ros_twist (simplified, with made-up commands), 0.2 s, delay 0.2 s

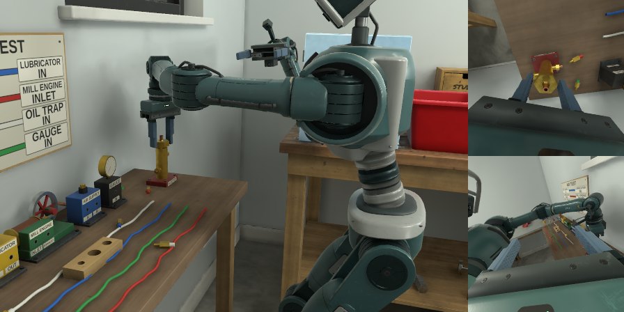R 323 -201 366, 17 98 -7, 98 -17 -10, 110. L 551 -21 123, 0 -1 -100, 37 93 -1, 49. Base. Camera -19 1129 438, 28 -92 -27, -95 -30 2

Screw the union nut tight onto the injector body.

right_twist: {linear: {x: 0.000, y: 0.000, z: 0.000}, angular: {x: 0.00, y: 0.00, z: 0.00}}
right_gripper: {position: 0.110}
left_twist: {linear: {x: -0.002, y: 0.000, z: -0.001}, angular: {x: 0.00, y: 0.02, z: 2.02}}
left_gripper: {position: 0.049}
cmd_vel: {linear: {x: 0.000, y: 0.000}, angular: {z: 0.00}}
